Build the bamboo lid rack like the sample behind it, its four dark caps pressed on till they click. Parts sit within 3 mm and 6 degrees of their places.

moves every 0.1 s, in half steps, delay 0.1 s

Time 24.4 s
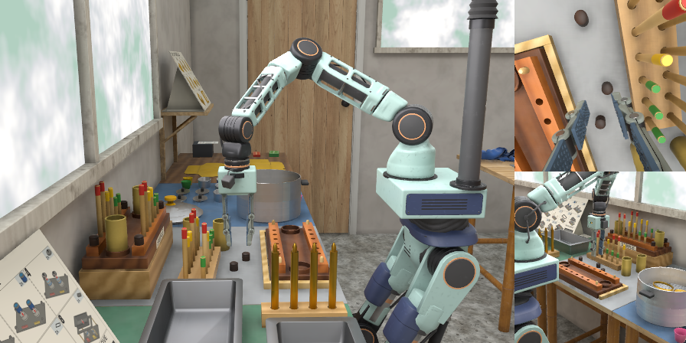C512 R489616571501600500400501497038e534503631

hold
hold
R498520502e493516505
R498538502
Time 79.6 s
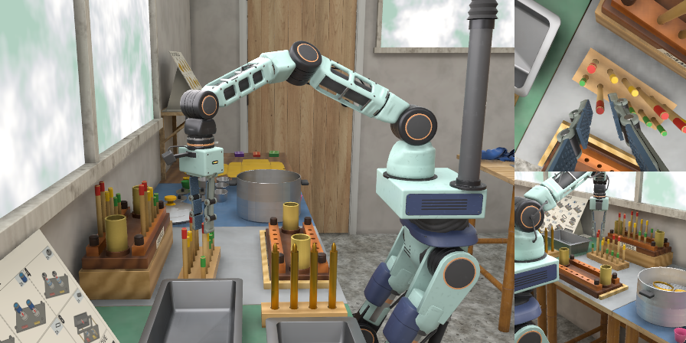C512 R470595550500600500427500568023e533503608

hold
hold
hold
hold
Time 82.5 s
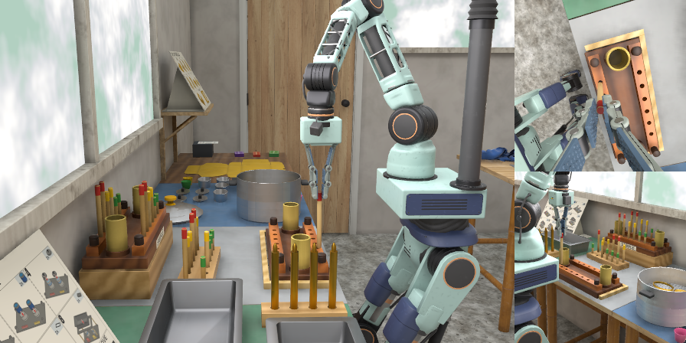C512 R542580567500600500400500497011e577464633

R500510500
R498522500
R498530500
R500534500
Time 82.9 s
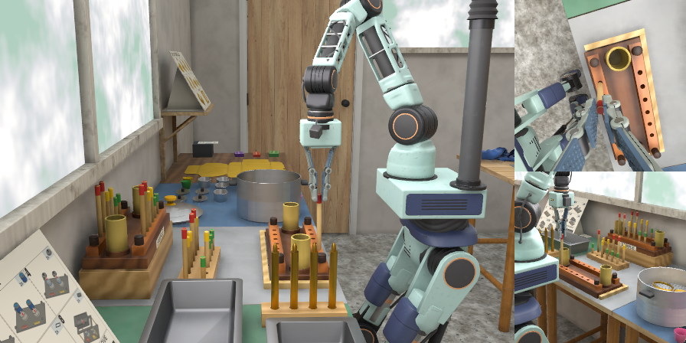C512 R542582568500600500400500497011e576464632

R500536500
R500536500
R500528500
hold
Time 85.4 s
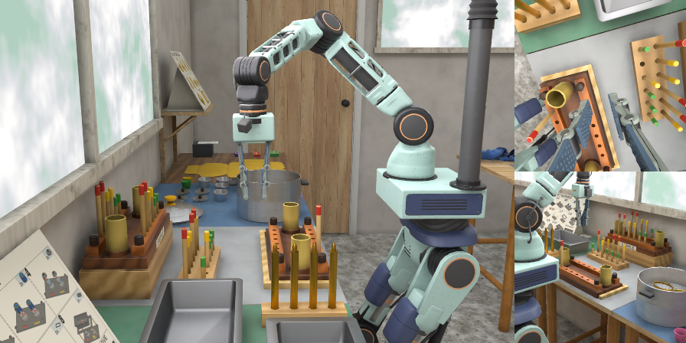C512 R499576553501600500400501497029e548482623

R399500463
R398500465
R399498463497500504500
R401504463
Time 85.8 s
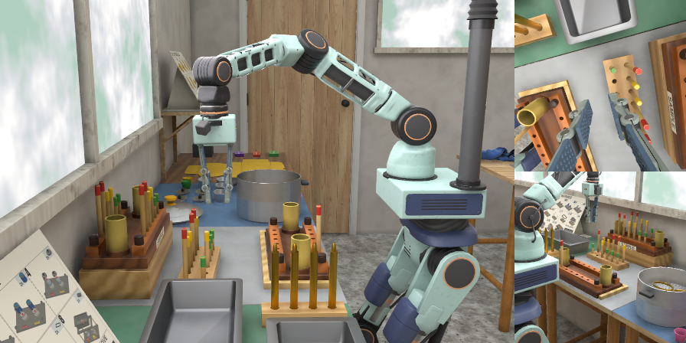C512 R474577544502600500400502497029e535499606

R416528470
R435550477
R464538488
R487514496
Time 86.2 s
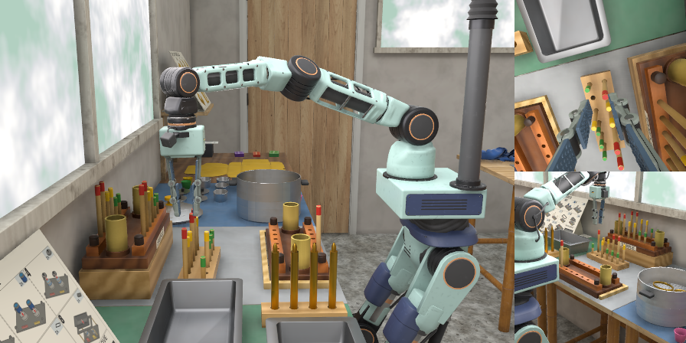C512 R461584539502600500400502497029e531512594

hold
hold
hold
hold
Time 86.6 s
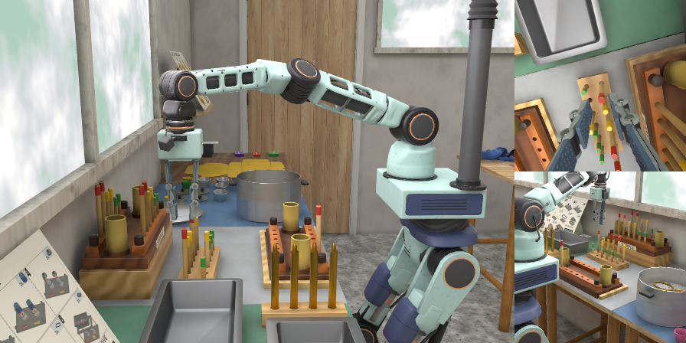C512 R461584539500600500400500497029e530514593

R500498500
R498498498
hold
hold
hold
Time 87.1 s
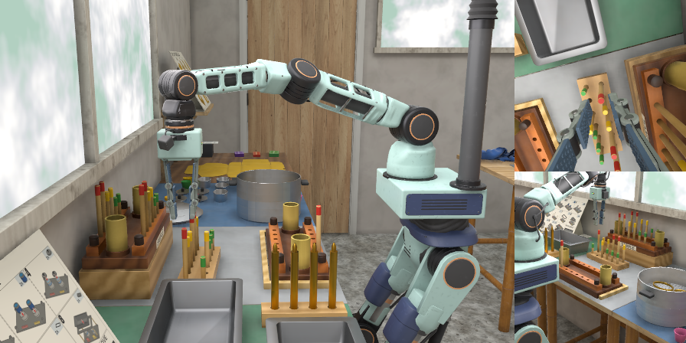C512 R460584539500600500400500497029e530514592

R501524506
R501546508e490512521
R499554508e489520518
R499548504
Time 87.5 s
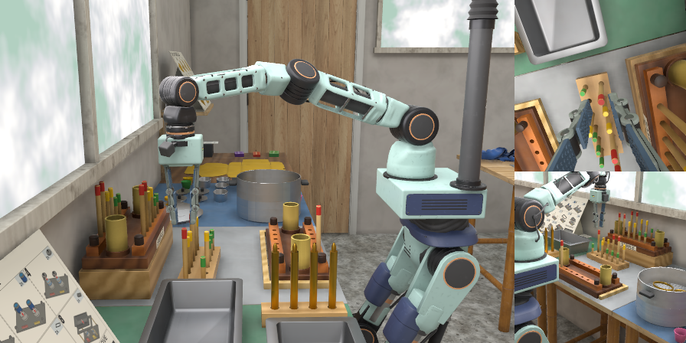C512 R460590540500600500400500497029e529517595

R500528500
R500510500
hold
R500500500500500500471
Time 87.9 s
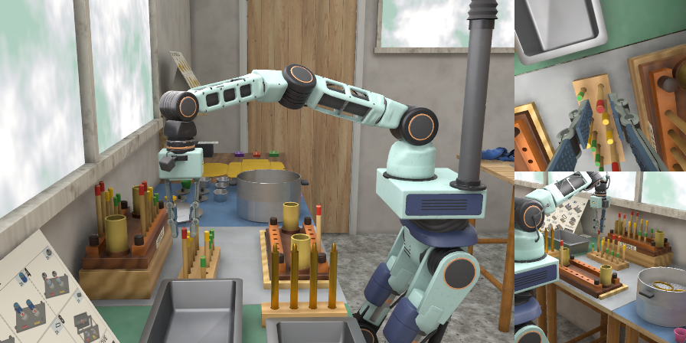C512 R460595540500600500400500497029e528518596

hold
hold
hold
hold
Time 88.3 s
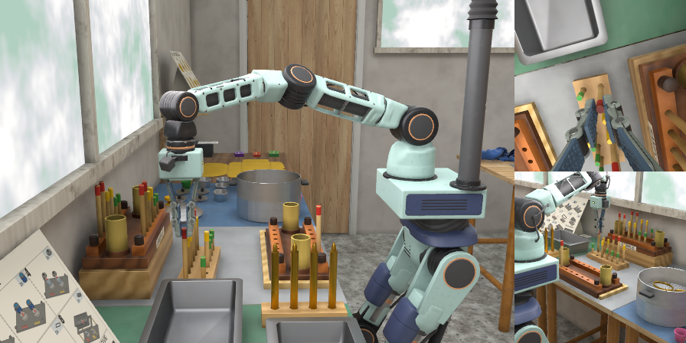C512 R460595540500600500400500497011e528518596

hold
hold
hold
R500470500
R500438500
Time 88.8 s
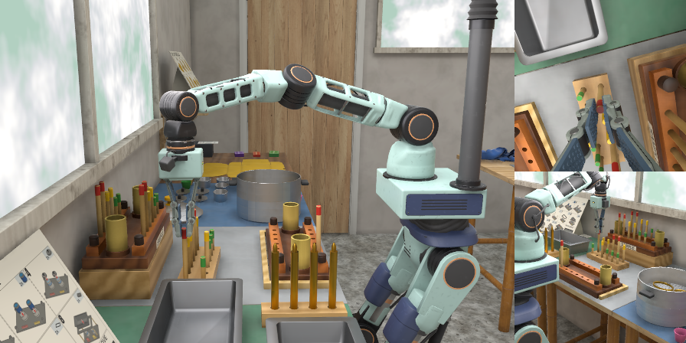C512 R460595540500600500400500497010e528518596

R504410501
R510402502
R538420517
R570448532e525418581
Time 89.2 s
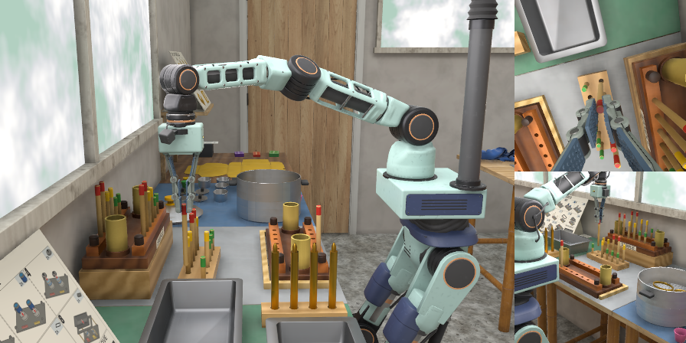C512 R461578540500600499400500497010e531511594

R590476546
R599494547500500498500
R601504548
R601504548
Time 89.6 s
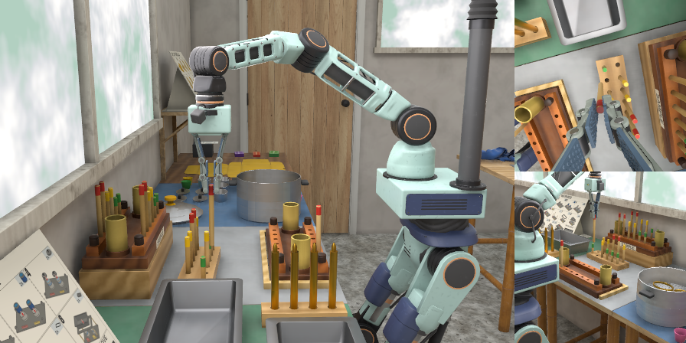C512 R481571550499600500400499497010e542488617

R601504548e556444562
R602504546e560448555
R601504548e565448546
R601504548e573450539
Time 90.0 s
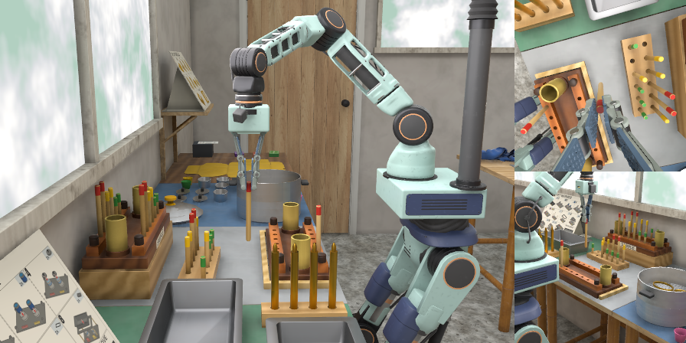C512 R500572558499600500400499497010e552479626

R601504548e579452534
R600502545e582456528
R602502546e589458523
R600508545e590464519
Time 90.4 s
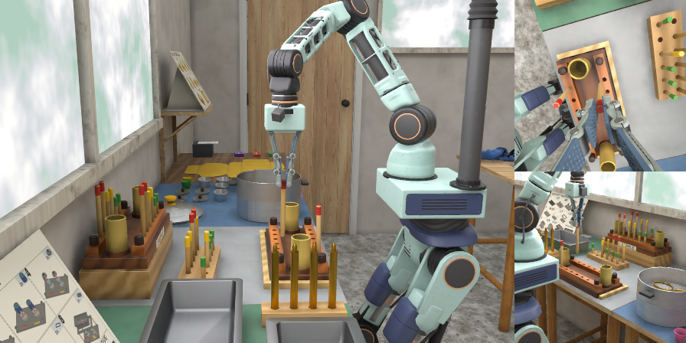C512 R522572568499600500400499497010e570467634

R585532539e563480513
R564552529e527492507
R536540516e508500503
R513514506500500498500
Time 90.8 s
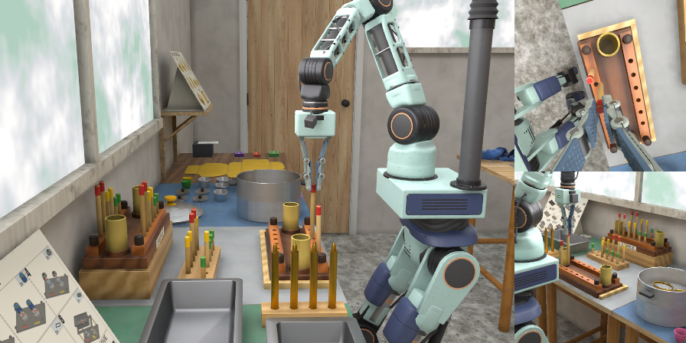C512 R540579577499600500400499496010e585462637

hold
hold
R500508500
R502520498
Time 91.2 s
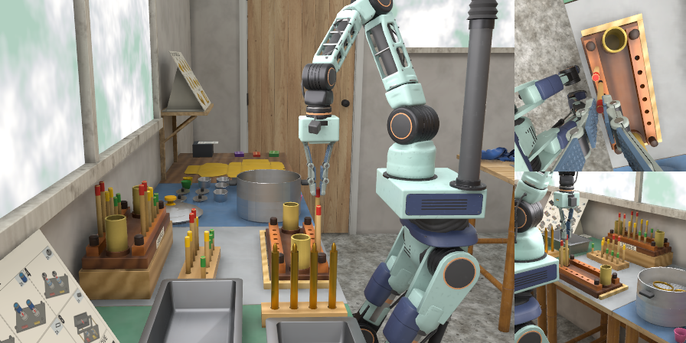C512 R542580577500600500400500496010e585462637

R500530498
R500534500
R500534500
R500534502
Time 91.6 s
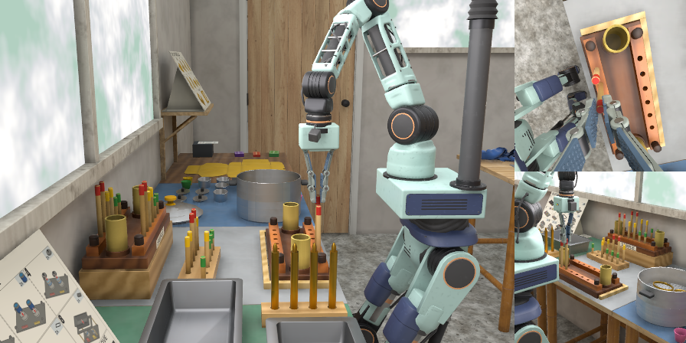C512 R542586577500600500400500496010e581463635

R500526502
hold
R502508500
hold
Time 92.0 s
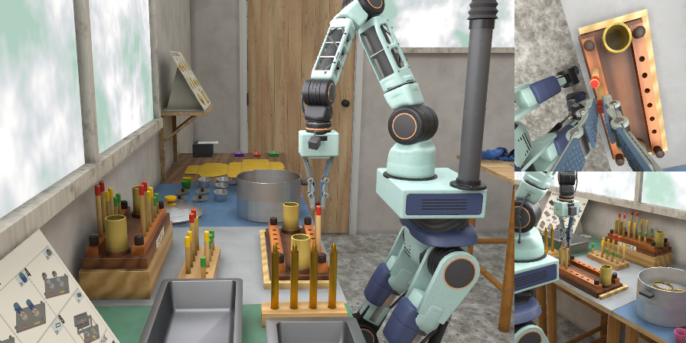C512 R542590577500600500400500496010e578464634

R502508500500500500515
hold
hold
hold
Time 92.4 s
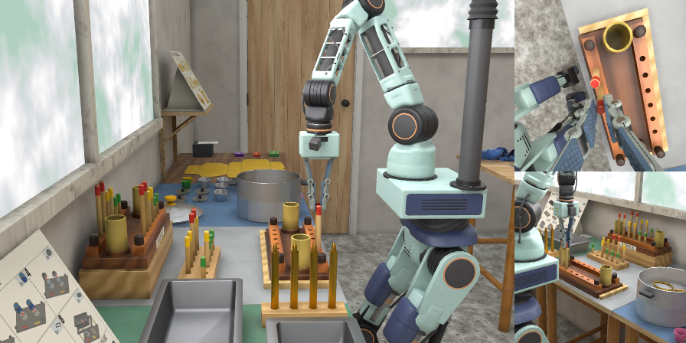C512 R542591577500600500400500496024e578464634

hold
hold
R498456500
R492418499e552484517
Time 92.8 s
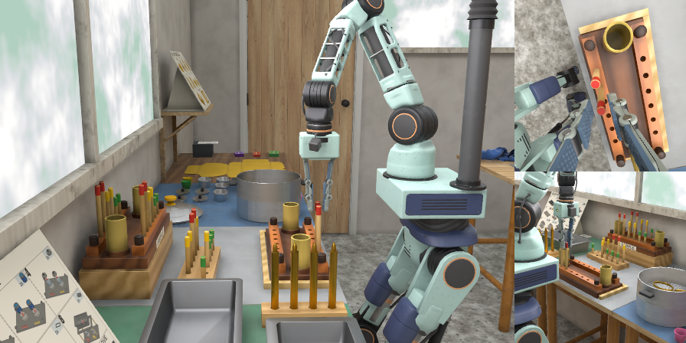C512 R542590577500600500400500496026e578464634

R463430492
R426466481
R405494474
R401508475500500500497
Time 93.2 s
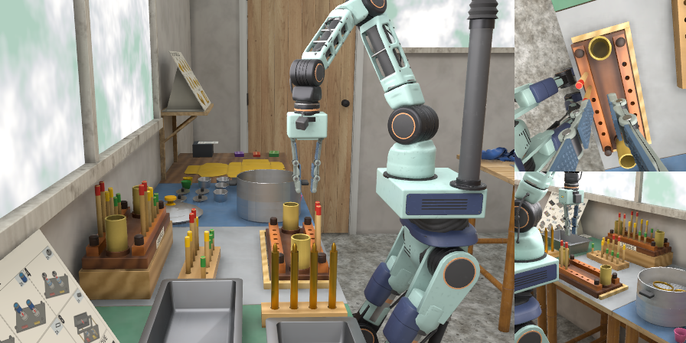C512 R531578574500600500400500496026e580463635

R401514475
R399514475e415552488
R399512475e421554485
R398512477e429554478
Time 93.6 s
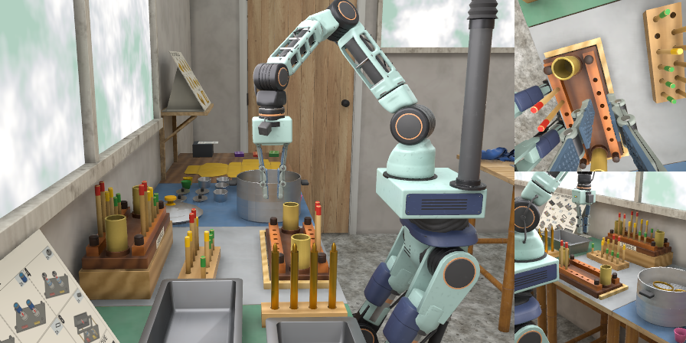C512 R510581569501600500400501497023e561473633

R399512475e434554471
R399512475e437556467
R399512475e441560464
R401518475e444564458
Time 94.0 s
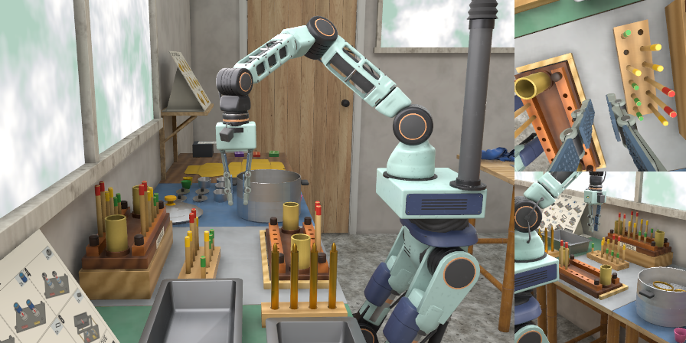C512 R488583564501600500400501497023e545486627

R418540480e452562461
R436556485e461558469
R465542492e478534484
R488514498499502504500e494508497
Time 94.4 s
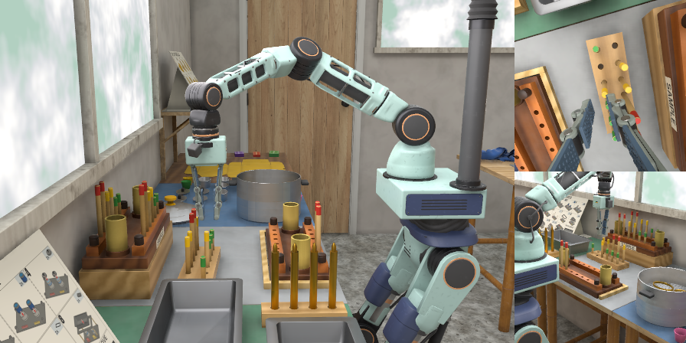C512 R472593560501600500400501497023e534500619

hold
R500498500500500502500
R498504500
R500520498
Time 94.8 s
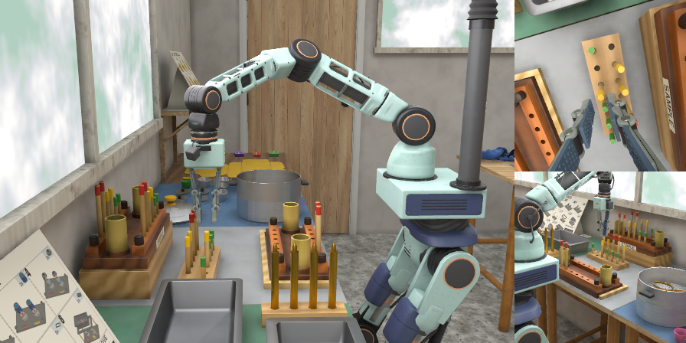C512 R471593560500600500400500497023e534501618

R500538498
R498548498
R498544500
R498526502
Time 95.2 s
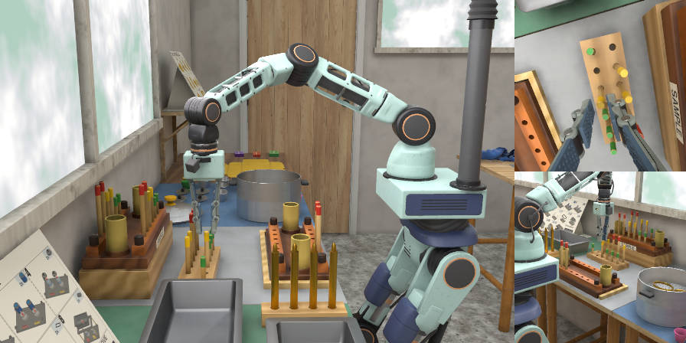C512 R471602560500600501400500497023e531505617

R500508500
R500500500
R500500500500500500477
hold
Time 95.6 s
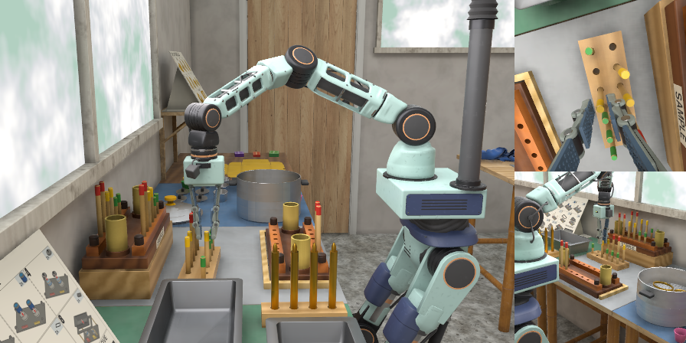C512 R471603560500600500400500497022e531506617

hold
hold
hold
hold
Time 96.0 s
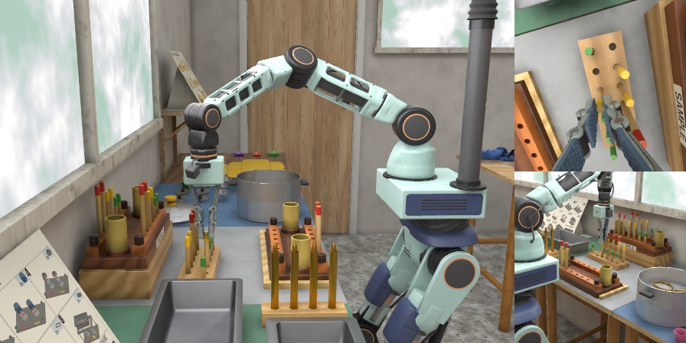C512 R471603560500600500400500497011e531506617

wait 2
R500472500
R502444500
R515426507
R532426514e528452525
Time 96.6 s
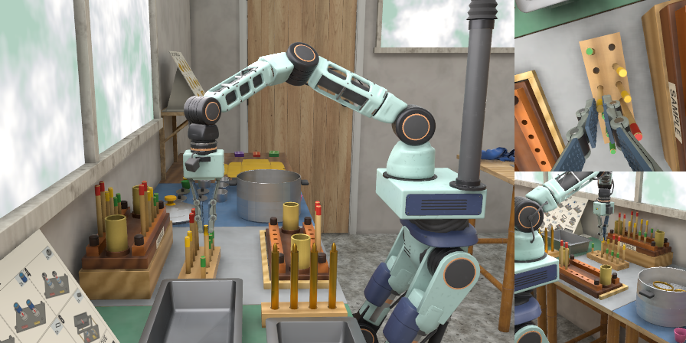C512 R471598560500600500400500497010e533503618

R561446524e538444541
R584472532e549440549
R595486536
R597488537
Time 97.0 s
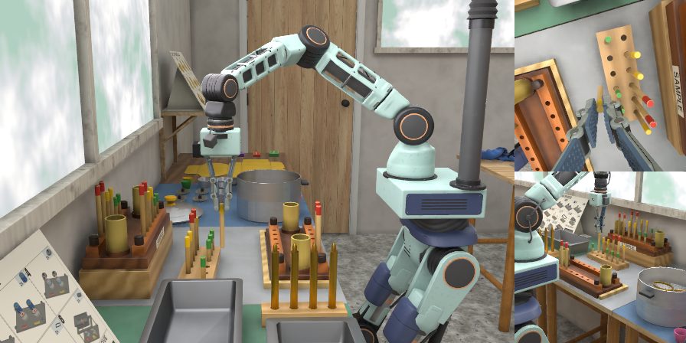C512 R486586565499600500400499497010e545487628

R597488537
R597486537
R595486536e570452530
R595486536
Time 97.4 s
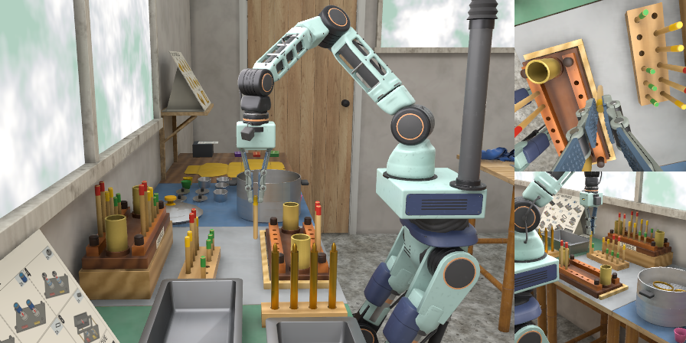C512 R504583572499600500400499497010e557476633

R595486536
R597486537
R597492537e591462513
R592502534e579472513
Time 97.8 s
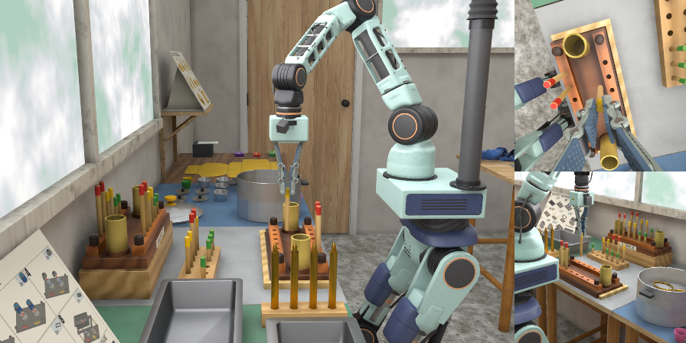C512 R525580580499600500400499497010e576465637

R572534528e542486503
R550562519e501498494
R523548508e487504496
Re494502499
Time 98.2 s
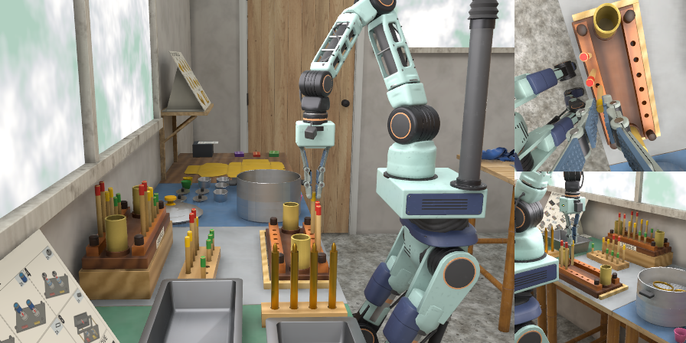C512 R541587586499600500400499497010e586462638

hold
R500498500
R500502500
R500510500
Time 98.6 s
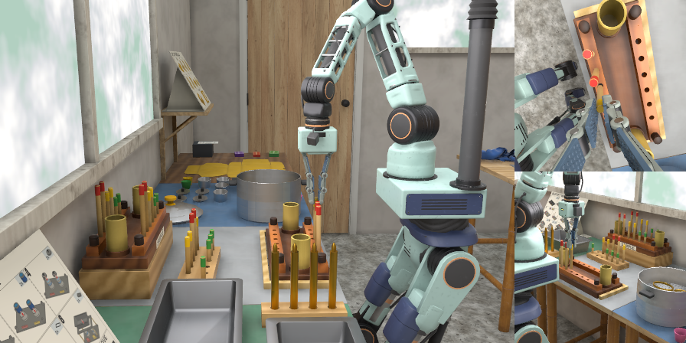C512 R542589587500600500400500497010e585462637

R498518502
R498526502
R500534500
R500538500
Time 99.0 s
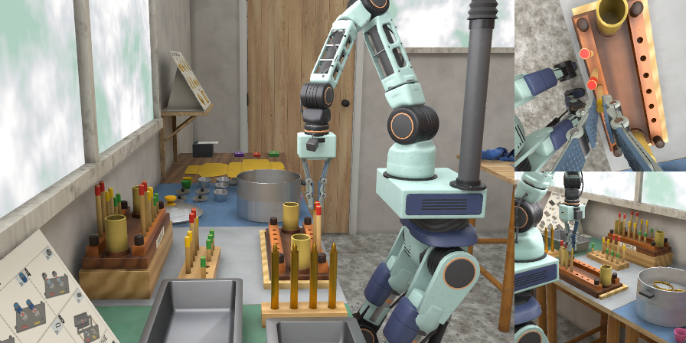C512 R542594587500600500400500497010e582463637

R500536500
R502528502
R502516500
hold
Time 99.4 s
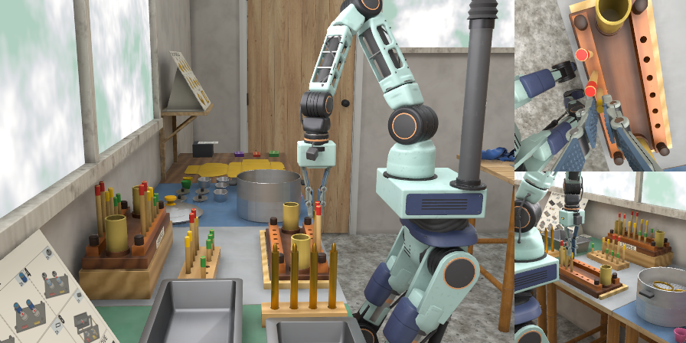C512 R542598587500600500400500497011e577465636

hold
R500508502500500498515
hold
hold
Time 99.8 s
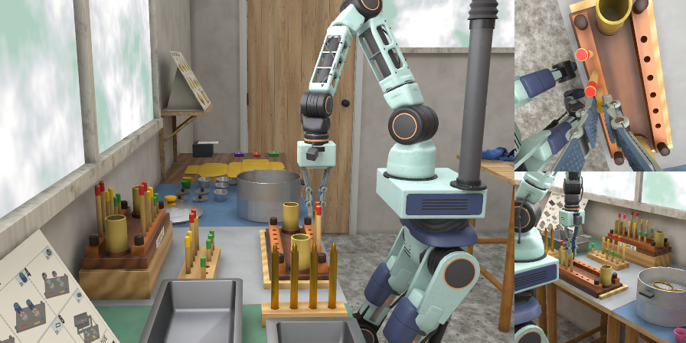C512 R542599587500600500400500497014e577465636

hold
hold
R500500500
hold
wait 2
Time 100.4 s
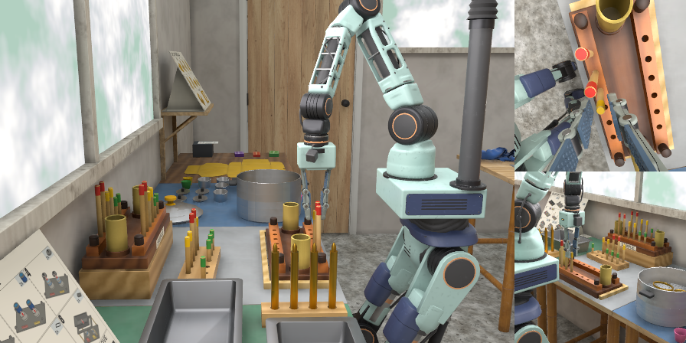C512 R542599587500600500400500497026e576465636

R498452500
R494408497
R478404488
R451426476e502504512
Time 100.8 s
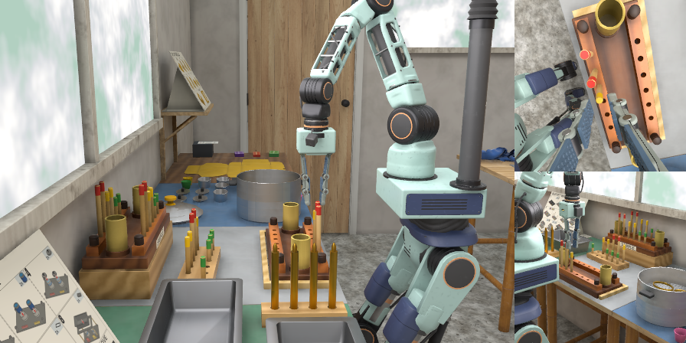C512 R541587586500600500400500497026e585462636

R421462464498500500500e441526514
R404490455e402538502
R397508452e393546486
R395510452500500500503e400550479
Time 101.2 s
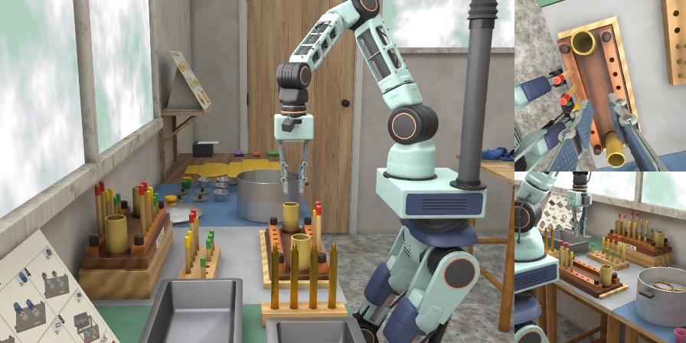C512 R523580579500600500400500497026e576466638

R397508452e409554472
R397508452e416556468
R397508452e423556463
R395506452e428558457
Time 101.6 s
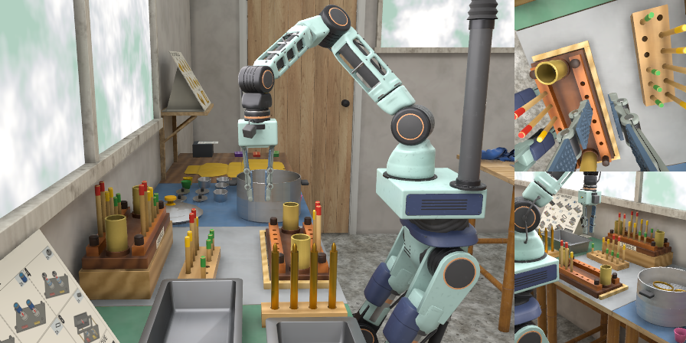C512 R501582568501600500400501497029e555478632

R395506452499500504500e433562450
R395508450e439566443
R395508450e444572436
R399512452
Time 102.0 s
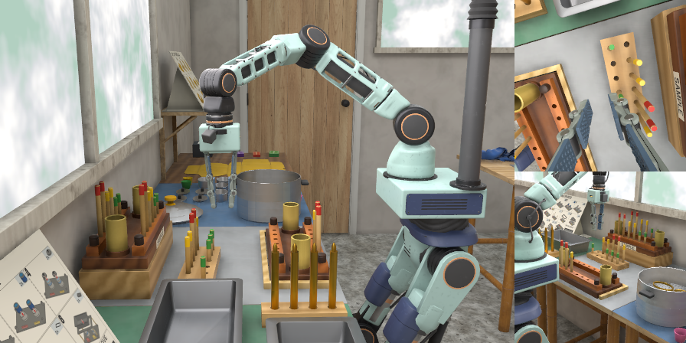C512 R479584558501600500400501497029e540492621

R413534461
R432554468
R461542481
R485516493
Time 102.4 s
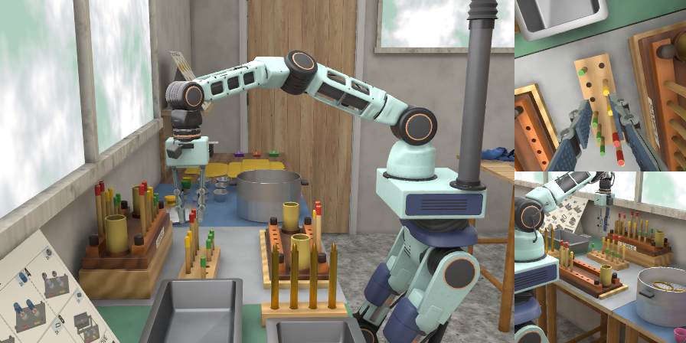C512 R462592551501600500400501498029e530509606

hold
hold
R498522500
R496542499
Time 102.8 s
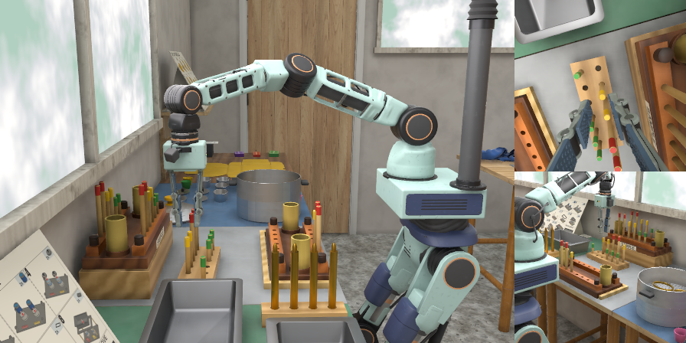C512 R461593550500600500400500498029e529511605

R494552499
R496548499
R498530500
R498510500
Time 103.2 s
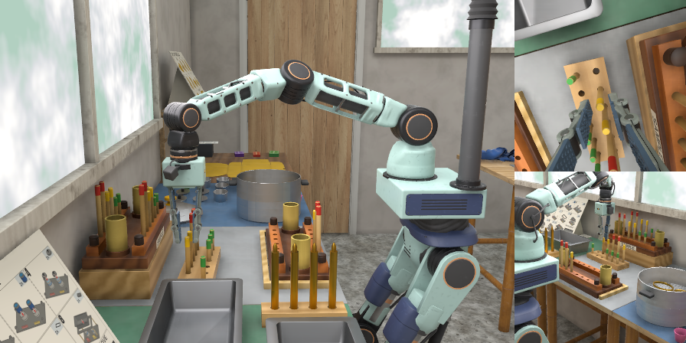C512 R460603550500600500400500498029e528515604

hold
R500500500500500500471
hold
hold
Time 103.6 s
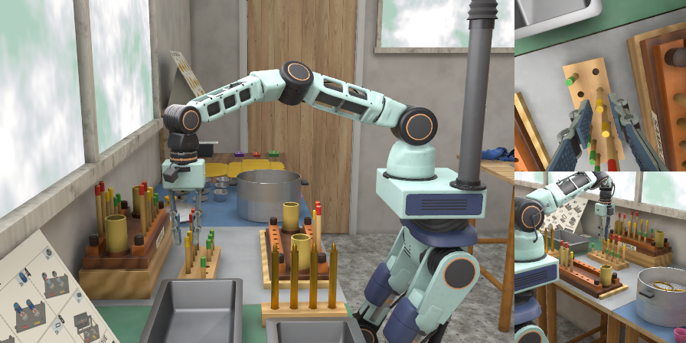C512 R460604550500600500400500498025e527516604

hold
hold
hold
hold
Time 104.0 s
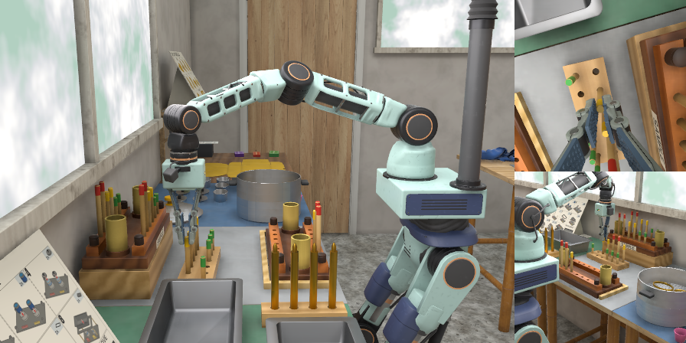C512 R460604550500600500400500498010e527516604

hold
R500472500
R504442503
R518424511e514456523
R537428520
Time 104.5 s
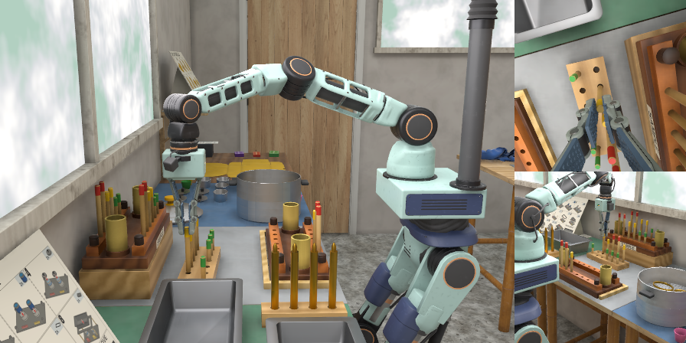C512 R462593551499600500400499498010e529510606

R561452537
R583480547
R594494554
R596494555e551436570
